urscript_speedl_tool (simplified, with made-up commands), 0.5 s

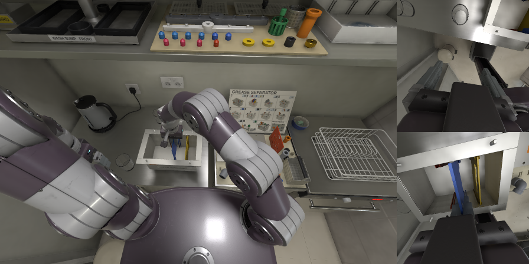R -119 680 391, 0 100 0, 100 0 -4, 7. L -390 544 218, 0 100 1, 100 0 -3, 94. Base. Camera 901, 0 83 56, 100 0 0

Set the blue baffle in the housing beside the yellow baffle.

right: speedl(in_tool([-0.001, 0.001, 0.171, 0.00, 0.00, 0.00]), a=5)
right: rq_move(255)
left: speedl(in_tool([0.001, 0.000, 0.000, 0.00, 0.00, 0.00]), a=5)
left: rq_move(0)
set_base([0.000, 0.000, 0.000])
